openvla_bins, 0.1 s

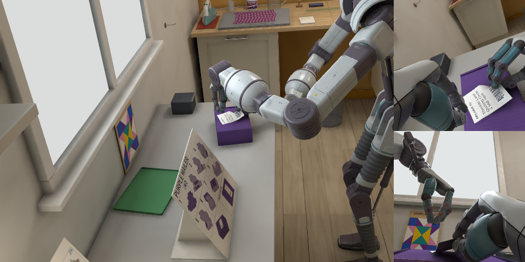R 209 -94 2234, -82 57 -10, -55 -82 -16, 0, tips 22 55 151, 30 71 153, 6 66 154. L 113 -105 2149, 11 87 48, 27 44 -86, 0, tips 21 -49 153, 30 -64 155, 6 -63 154. Base. Camera 1941, -11 -87 -48

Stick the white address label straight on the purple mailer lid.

129 128 127 130 134 132 0 128 128 128 128 128 128 128 128 128 128 128 128 128 128 128 0 128 128 128 128 128 128 128 128 128 128 128 128
